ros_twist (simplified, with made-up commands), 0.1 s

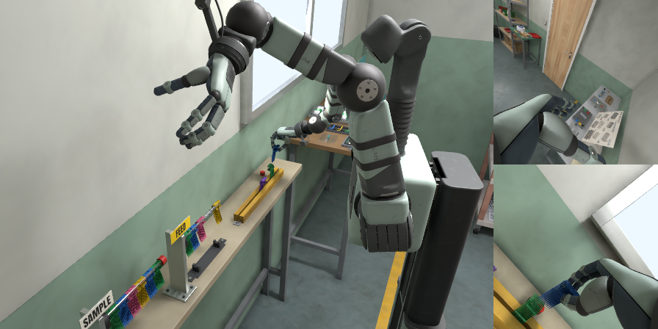R 392 -577 1018, 37 -10 -93, 89 -24 38, 14, tips 13 25 104, 20 52 105, 5 52 105, -8 35 48. L 441 420 1549, 79 44 -43, 60 -71 36, 81, tips 13 10 103, 18 -89 104, 3 -89 105, -11 -90 102. Base. Camera 226 963 1774, 16 -86 -48, -98 -19 1

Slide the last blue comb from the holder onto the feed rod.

right_twist: {linear: {x: 0.067, y: 0.231, z: 0.015}, angular: {x: 0.12, y: 0.20, z: -0.02}}
right_gripper: {position: 0.001}
right_thumb: {thumb_x: 0.000, thumb_y: 0.000, thumb_z: 0.000}
right_index: {index_x: 0.000, index_y: 0.000, index_z: 0.000}
right_middle: {middle_x: 0.000, middle_y: 0.000, middle_z: 0.000}
right_ring: {ring_x: 0.000, ring_y: 0.000, ring_z: 0.000}
left_twist: {linear: {x: 0.000, y: 0.000, z: 0.000}, angular: {x: 0.00, y: 0.00, z: 0.00}}
left_gripper: {position: 0.081}
left_thumb: {thumb_x: 0.000, thumb_y: 0.000, thumb_z: 0.000}
left_index: {index_x: 0.000, index_y: 0.000, index_z: 0.000}
left_middle: {middle_x: 0.000, middle_y: 0.000, middle_z: 0.000}
left_ring: {ring_x: 0.000, ring_y: 0.000, ring_z: 0.000}
cmd_vel: {linear: {x: 0.000, y: 0.000}, angular: {z: 0.00}}
